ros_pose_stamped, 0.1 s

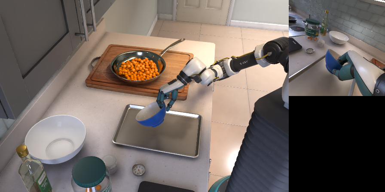R 474 -342 137, 30 23 -92, 88 -44 18, 0, tips 17 40 124, 23 55 125, 6 52 124, -10 43 56, -22 42 51. Camera 1023 354 945, -41 -65 -64, -85 53 0
pose: {position: {x: 0.4737, y: -0.3419, z: 0.1366}, orientation: {x: -0.825, y: -0.531, z: -0.194, w: 0.016}}
gripper: {position: 0.0000}
thumb: {thumb_x: 0.0165, thumb_y: 0.0400, thumb_z: 0.1238}
index: {index_x: 0.0229, index_y: 0.0552, index_z: 0.1253}
middle: {middle_x: 0.0060, middle_y: 0.0525, middle_z: 0.1239}
ring: {ring_x: -0.0101, ring_y: 0.0431, ring_z: 0.0558}
little: {little_x: -0.0220, little_y: 0.0420, little_z: 0.0506}

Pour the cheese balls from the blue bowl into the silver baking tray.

pose: {position: {x: 0.4536, y: -0.3102, z: 0.1342}, orientation: {x: -0.822, y: -0.528, z: -0.183, w: 0.112}}
thumb: {thumb_x: 0.0223, thumb_y: 0.0779, thumb_z: 0.1018}
index: {index_x: 0.0191, index_y: 0.0340, index_z: 0.1147}
middle: {middle_x: 0.0042, middle_y: 0.0341, middle_z: 0.1118}
ring: {ring_x: -0.0102, ring_y: 0.0434, ring_z: 0.0557}
little: {little_x: -0.0216, little_y: 0.0421, little_z: 0.0505}
